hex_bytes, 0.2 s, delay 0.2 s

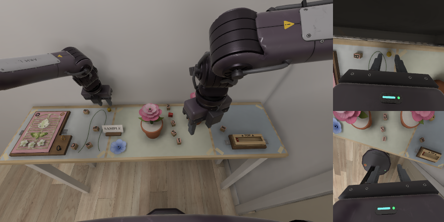R 102 400 251, 0 100 0, 92 0 40, 50. L -294 570 491, 0 98 21, 100 0 2, 36. Base. Camera 631, 0 79 61, 100 0 0

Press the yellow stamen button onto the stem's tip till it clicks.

8008008008008008008C980180080B800800800ABE800800800
